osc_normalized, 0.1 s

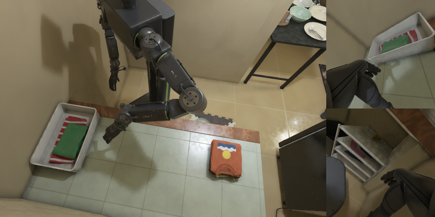R 181 -207 643, 0 0 -100, 74 67 0, 81, tips 12 -10 103, 18 89 104, 4 90 105, -11 90 102, -24 88 86. L 396 333 1022, -4 0 -100, -98 18 4, 81, tips 12 10 103, 18 -88 105, 4 -89 106, -11 -90 102, -23 -88 86. Base. Camera 395 719 1909, -29 -36 -89, -81 58 2

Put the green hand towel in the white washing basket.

done
